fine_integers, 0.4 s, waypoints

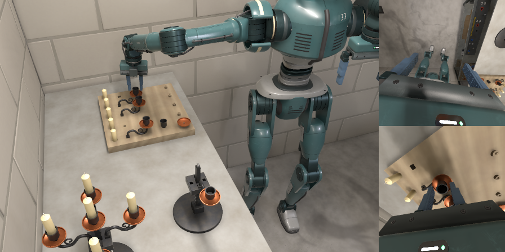R -72 -683 971, 1 -6 -100, 5 100 -6, 39. L 417 -4 1257, 0 0 -100, 0 -100 0, 110. Base. Camera 1214 -563 1780, -77 7 -63, 10 99 -2
-7204,-68284,97106,843,31246,-908,3873,41664,-381,125731,31406,21,7,11000,0,0,0

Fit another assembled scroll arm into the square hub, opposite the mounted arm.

-7117,-68372,95929,829,31252,-918,3873,41667,-369,125727,31408,24,7,11000,-3,-1,0
